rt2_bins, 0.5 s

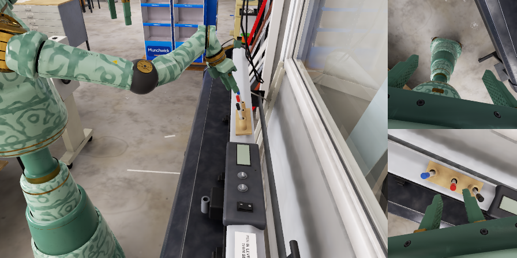R 655 -356 283, 40 -26 -88, -19 -96 19, 35. L 412 -13 497, 0 0 -100, 0 -100 0, 110. Camera 1 -979 721, 50 65 -57, 79 -61 0

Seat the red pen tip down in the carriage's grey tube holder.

0 142 119 99 127 128 128 174 128 128 128 128 128 128 0
